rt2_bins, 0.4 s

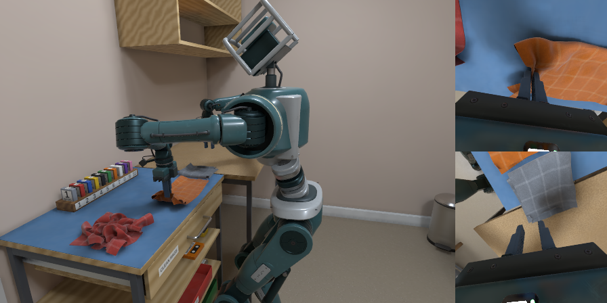R 396 -319 942, -1 0 -100, 99 -15 -1, 28. L 413 85 849, -1 -4 -100, 4 -100 4, 4. Base. Camera -139 973 1303, 31 -91 -27, -95 -31 -2

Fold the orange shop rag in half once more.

0 128 128 128 128 128 128 189 129 107 155 133 128 128 252 128 128 128
